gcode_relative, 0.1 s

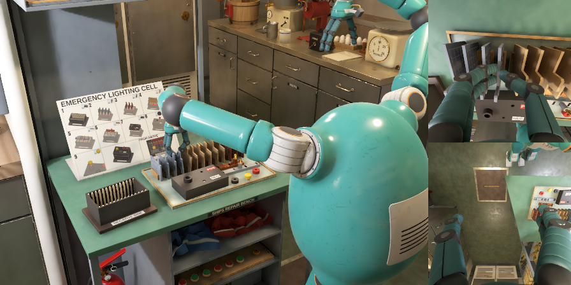R 329 -270 457, 0 0 -100, 0 100 0, 126, tips 0 -75 146, 12 74 147, -12 74 147. L 571 266 79, 0 4 -100, -7 -100 -4, 0, tips 0 7 144, 12 -9 146, -12 -9 146. Base. Camera -717 938 843, 75 -49 -45, -55 -84 -1

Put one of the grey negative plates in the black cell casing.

T2 G91 G1 X-0.5 Y-0.5 Z4.5 A0.0 B0.0 C0.0 S0.1
